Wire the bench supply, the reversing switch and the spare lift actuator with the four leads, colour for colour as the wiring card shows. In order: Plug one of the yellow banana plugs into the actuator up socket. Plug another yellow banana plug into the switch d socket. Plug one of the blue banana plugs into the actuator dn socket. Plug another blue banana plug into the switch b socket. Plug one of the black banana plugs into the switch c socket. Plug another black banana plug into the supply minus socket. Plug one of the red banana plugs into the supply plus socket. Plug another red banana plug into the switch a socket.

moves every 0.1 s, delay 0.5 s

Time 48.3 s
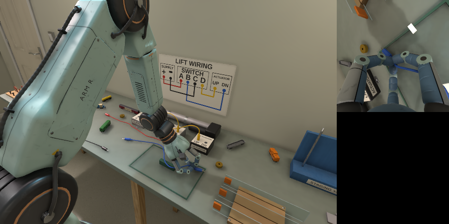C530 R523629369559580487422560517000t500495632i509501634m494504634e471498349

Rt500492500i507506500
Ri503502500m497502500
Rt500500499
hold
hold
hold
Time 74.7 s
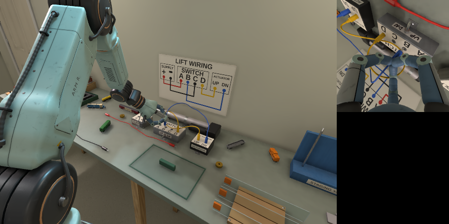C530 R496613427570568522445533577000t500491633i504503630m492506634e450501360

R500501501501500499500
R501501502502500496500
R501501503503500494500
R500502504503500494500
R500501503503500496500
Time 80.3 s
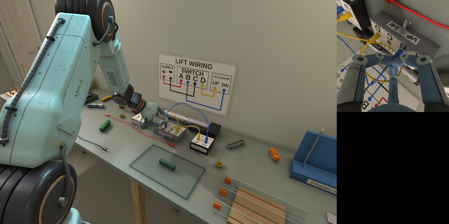C530 R497616429571567521445534576001t500490632i506503629m492506632e450504363

R463485492493500503500
R454485491489500505500
R449487490486499505500
R447490490484499506500
R447494490484499507500
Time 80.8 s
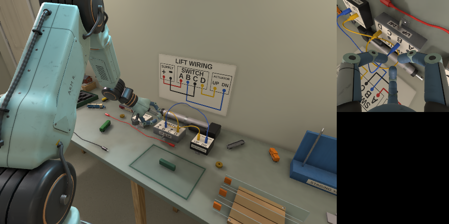C530 R486608426571567521445534576023t500480632i517510633m483510633e444498357

R447497490483499507500
R447501490483499507500
R448505489483499507500
R448510488483499507500
R452516487485499506500
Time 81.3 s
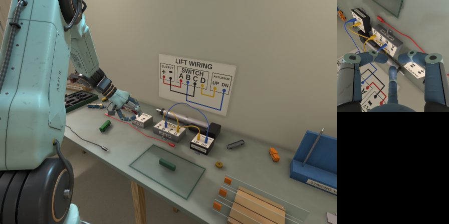C530 R460602420565576506441546566024t500480632i517510632m483510633e434495354

R459527486486499505500
R468535485488499505500
R484534488493500504500
R498528492497500502500
R503517495
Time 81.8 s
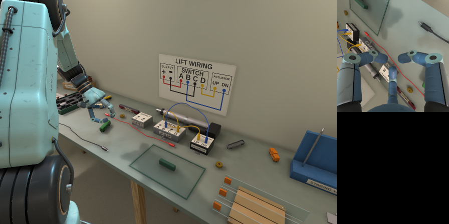C530 R434604412558580485434556550024t500480632i517510632m483510633e425500358

hold
hold
hold
R506505495500499500500
R512511490
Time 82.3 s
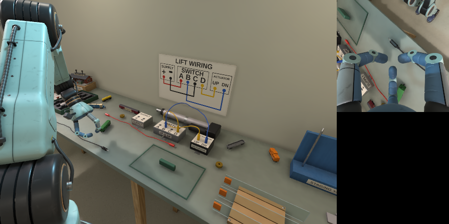C530 R421621404553580472430560538024t500480632i517510632m483510633e417511366

R513517488499498500500
R512521489
R508518493
R505513497
R502509499
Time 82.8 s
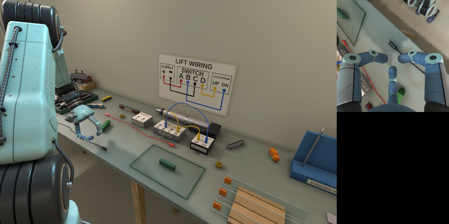C530 R423623403553580472430560538024t500480632i517510632m483510633e418510365

R500506499
R500503500
hold
Rt500505500i496498500m505498500
hold
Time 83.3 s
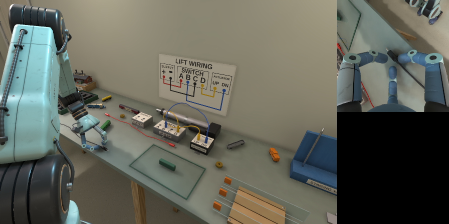C530 R428631399554580472429560536024t500480632i517510632m483510633e419513368

Rt500505500i496498500
R500501499t500504500i496498500m505498500
Rt500503500i496498500m505498500
Rt500504500i496498500m505498500
Rt500504500i496498500m505498500
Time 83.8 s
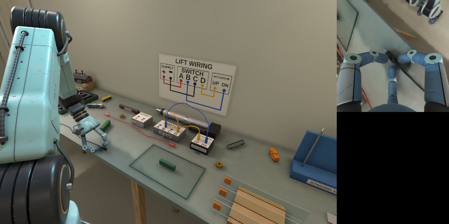C530 R428632399554580472429560536017t500484632i515509633m485507633e419514368

Rt500504500i496497500m505498500
Rt500501499i496498497m505498496
R500501500t500501498i495497495m506497494
hold
Ri494498495
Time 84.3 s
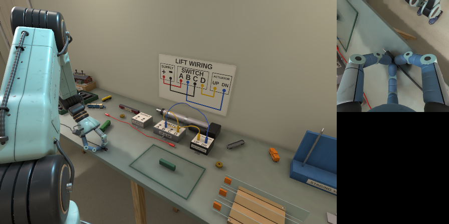C530 R428633399554580472429560536007t500489632i510506633m490505633e419514368

R500501500t500502499i493498495m507497494
hold
Rt500503499i492497494m509497493
hold
Rt500504499i490496493m510496492
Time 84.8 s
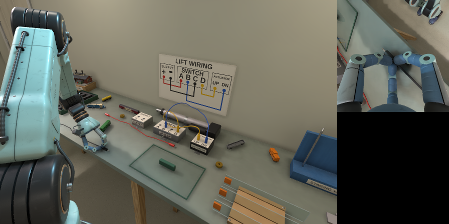C530 R428633399554580472429560536005t500490631i510505633m491504633e419514368

R500497500t500505498i489496492m511495491
R500492500
R500487500i488495491m512494490
R500483500t500505497i488494491m513494490
R500478500
R500475500t500506497i487493490m514494489
R500477500i486493489m515493488
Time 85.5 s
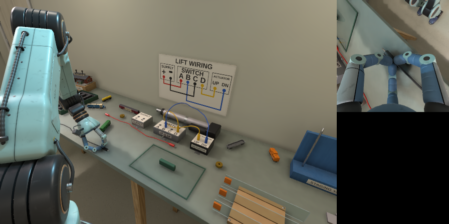C530 R428632399554580472429560536002t500492630i509504632m492503632e419513368

R500481501t500507496i485493488
R500489501t500507496m516492487
R500497500500500500500t500508495i484492486m517492485
hold
Rt500509494i483491485m518491484
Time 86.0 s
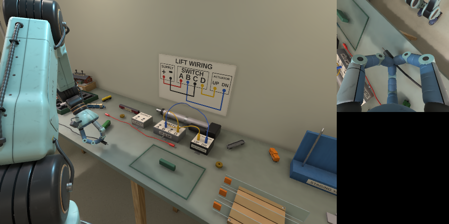C530 R428622399554580472429560536001t500493629i509504632m492503633e421507364

hold
hold
hold
R501498499i482491485m519491484
R508489493502501502500
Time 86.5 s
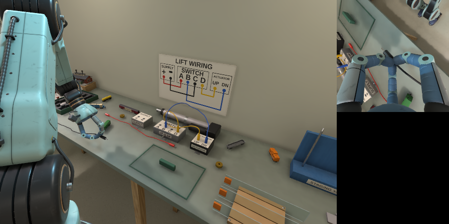C530 R428617399554580472429560536001t500494629i509504633m492504633e421504361

R516478485505502504500
R527471475510505507500t500509494i482491484m519490483
R537469468515508511500
R543471466518510514500
R546475468520511515500
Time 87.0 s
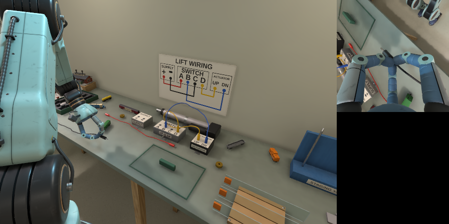C530 R428617399554580472429560536001t500494629i509504633m492504633e422504361

R549478472522512516500
R550482477522512517500
R545487485519511515500
R540491493516509512500
R535495498514508509500
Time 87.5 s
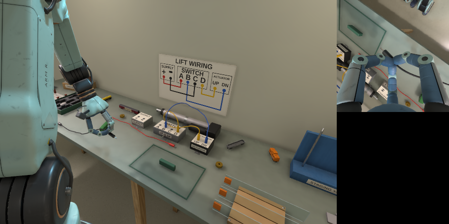C530 R446601385533594489425533558000t500494630i509504633m492503633e443479328

R531497501512507508500
R529498504512506508500
R528500508512506508500
R530502512513507509500
R531504517514507510500
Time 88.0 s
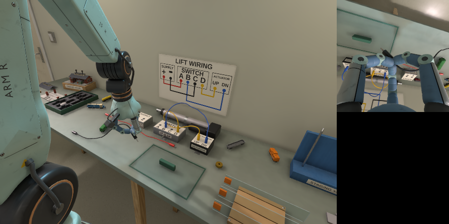C530 R471594378505598520436488576000t500494630i509504633m492503633e447474304

R534508526516508512500
R535512535518509513500
R532516543519510513500
R527519548519510512500
R518523551515508509500
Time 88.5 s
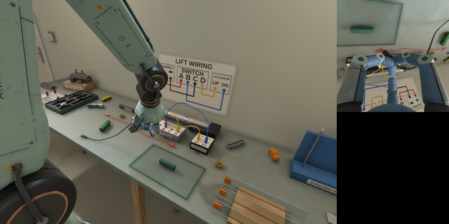C530 R485593382493592539448463577000t500494630i509504633m492503633e451474309

R511525550509505506500
R503523543505502503500
R498519532
R496511517
R497503506
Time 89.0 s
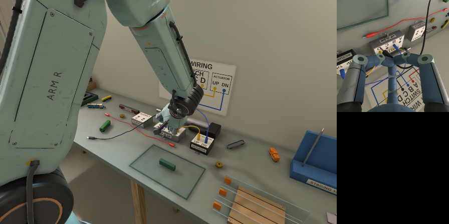C530 R501600403481572567474431567000t500494630i509504633m492503633e473485327

hold
hold
hold
hold
hold
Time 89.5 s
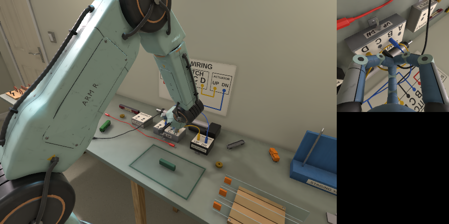C530 R503611422480565573481424562000t500494630i509504633m492503633e482497342

hold
R500501500
R501503501501500501500
R503505502502500502500
R503506502502500502500
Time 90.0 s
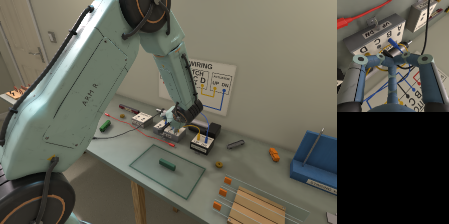C530 R503611422480565574481424562000t500494630i509504633m492503633e482497342

R502504502
R501503503
R500503503
R500503503
R501502502
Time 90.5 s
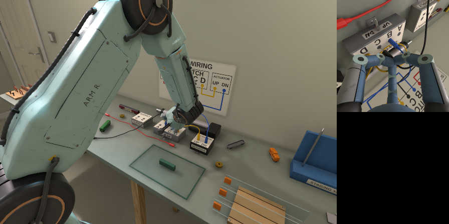C530 R504612423479564574482423561000t500494630i509504633m492503633e483499342

R501502502
R501502501
R500502500
R500502499
hold
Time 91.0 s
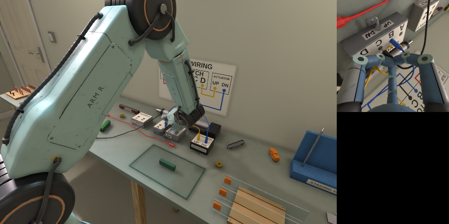C530 R504614424479563575483422560000t500494630i509504633m492503633e484501344

hold
R500502500
R499504500
R499506500500500501500
R500507500t500509494
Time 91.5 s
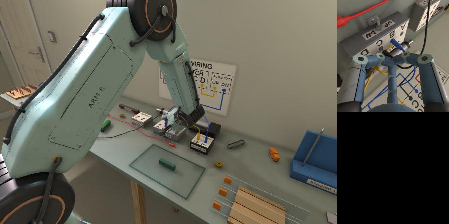C530 R504615424479563575483422560000t500494629i509504633m492504633e485501344

R500508500
R500508500
R500509500
R500509500
R499510500
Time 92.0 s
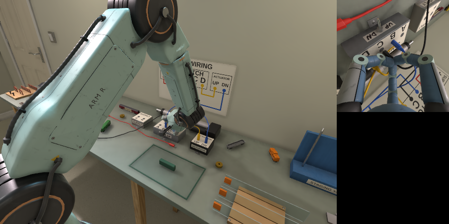C530 R504616424478562575483422560000t500494629i509504633m492504633e485502345

R499511501
R499511502
R499511501
R499513501
R500501501t500507495
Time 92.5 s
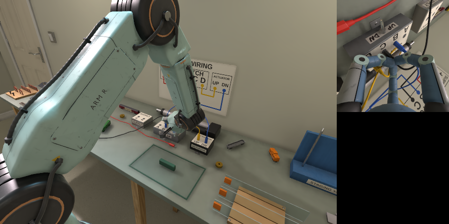C530 R504617424478562575483422560000t500496629i509505633m492505633e486503346

hold
R500501501500500500500
hold
hold
hold
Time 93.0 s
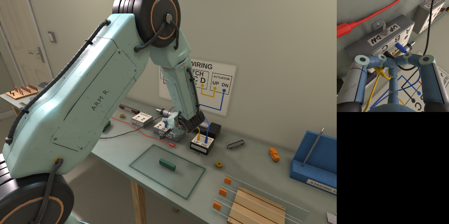C530 R504618424478562575483422560000t500496629i509506633m492506633e486504346

R499501501
hold
R499499501
R499498500
R500497500t500503497i488493488m513493488
R500497500t500493501i499500496m501500496
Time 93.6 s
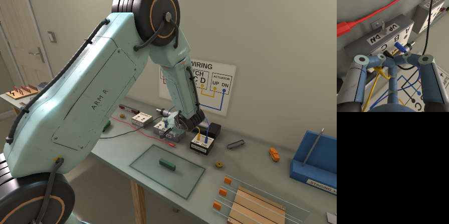C530 R504618424478562575483422560000t500495629i509505633m492505633e486503346

R501495496t500486503i507506499m492506499
R502491490t500487504i509508500m490507500
R504487483t500491502m489507501
R505484477i505503501m495503501
R501482474499500501500t500499500i501500501m499501501
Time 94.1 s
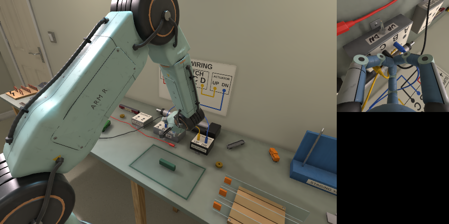C530 R504617424478562575483422560001t500493629i509503632m492503633e486503345

R493482474498499502500m501499500
R476482477495498503500
R459483482491498505500
R448488489489497507500
R444493496488496508500
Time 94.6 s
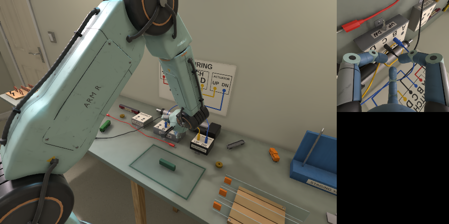C530 R506609415478562575484422560025t500480633i518510633m482511633e484496338

R444497501487496508500
R445500504487496508500
R444502507486496508500
R445504508486496508500
R445507510487496509500
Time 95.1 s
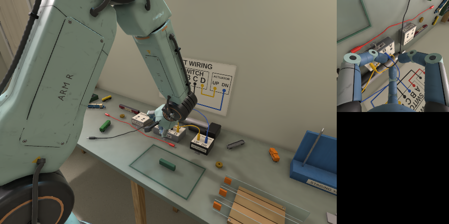C530 R484602405469571563488431572024t500480633i517510633m482510632e470485330

R446510510487497509500
R447514511488497508500
R449517512489497508500
R451522513490497507500
R455526512491498506500
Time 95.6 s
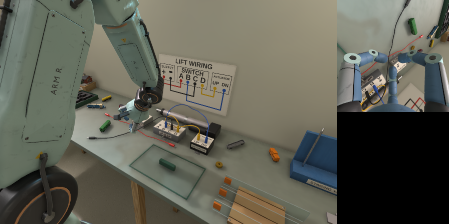C530 R454604407456580541491450586024t500480633i517510633m482510632e460484333

R465527510494499504500
R478524507
R491514503
R498505500
hold
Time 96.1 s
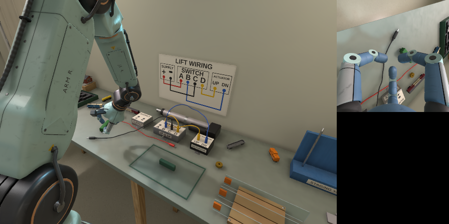C530 R426615412445580521491469595024t500480633i517510633m482510632e454492349

hold
R493505503
R486511506500501500500
R484517506
R487520505
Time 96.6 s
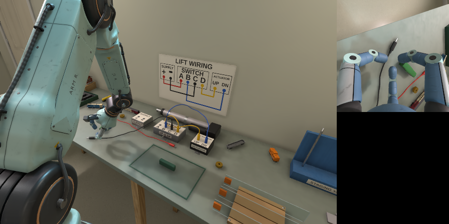C530 R419621414443580520491470595024t500480633i517510633m482510632e452497355

R491518504501501500500
R495513502
R498508500
R500506500
hold
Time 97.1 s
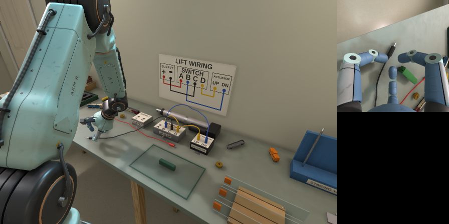C530 R413628416444580520492470595024t500480633i517510633m482510632e450501360

hold
hold
Rt500505500i495497499m504498500
hold
R500502501i495497500m504498500
